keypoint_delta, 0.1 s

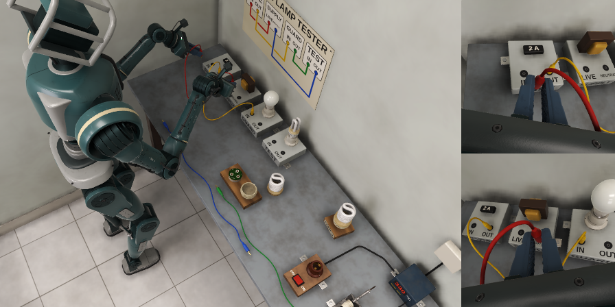R 52 1264 1125, 48 62 62, 79 -1 -61, 11. L -82 1310 1336, 75 64 18, 24 0 -97, 11. Base. Camera 1459, 3 84 54, 100 -4 0

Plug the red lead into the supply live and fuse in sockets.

R504514550506504491489504505 L523515512492506511497506490 B500500500
